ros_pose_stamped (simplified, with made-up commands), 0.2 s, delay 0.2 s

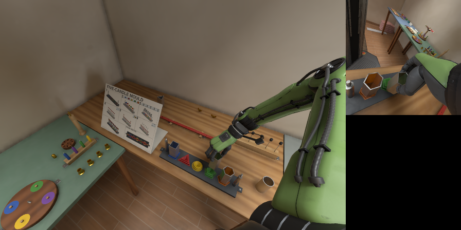R 367 -345 917, -3 4 -100, 9 99 4, 36, tips 15 21 124, 24 71 125, 6 72 125, -11 43 55. Base. Camera 127 -31 1507, 67 -27 -69, -37 -93 0
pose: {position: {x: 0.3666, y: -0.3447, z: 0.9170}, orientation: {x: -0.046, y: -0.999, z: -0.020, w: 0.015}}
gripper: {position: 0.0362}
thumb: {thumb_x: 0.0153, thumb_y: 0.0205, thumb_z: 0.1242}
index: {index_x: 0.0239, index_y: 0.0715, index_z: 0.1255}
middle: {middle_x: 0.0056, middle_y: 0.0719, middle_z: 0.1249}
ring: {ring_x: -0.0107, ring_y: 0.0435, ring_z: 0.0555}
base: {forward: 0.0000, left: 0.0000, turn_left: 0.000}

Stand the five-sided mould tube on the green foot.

pose: {position: {x: 0.3505, y: -0.3240, z: 0.9015}, orientation: {x: 0.022, y: -1.000, z: -0.004, w: -0.002}}
gripper: {position: 0.0214}
thumb: {thumb_x: 0.0165, thumb_y: 0.0399, thumb_z: 0.1194}
index: {index_x: 0.0224, index_y: 0.0619, index_z: 0.1229}
middle: {middle_x: 0.0057, middle_y: 0.0631, middle_z: 0.1220}
ring: {ring_x: -0.0103, ring_y: 0.0429, ring_z: 0.0557}
